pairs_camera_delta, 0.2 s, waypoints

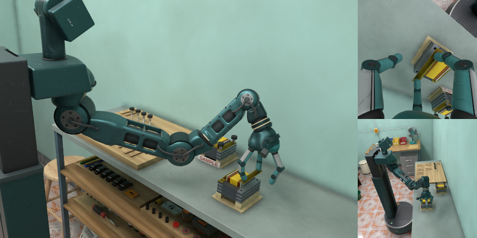R 253 176 1084, -5 93 36, -74 -28 61, 79, tips 0 -45 152, 43 25 152, -42 24 152. Base. Camera 665, 5 -93 -36

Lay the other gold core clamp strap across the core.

position x=+0 y=+2 z=-1 rotation rx=-0.1 ry=+0.2 rz=+0.3 grip=-15 thumb thumb_x=+0 thumb_y=+0 thumb_z=+0 index index_x=-4 index_y=-3 index_z=+0 middle middle_x=+4 middle_y=-2 middle_z=+0 | base forward=+0 left=+0 turn_left=+0.0
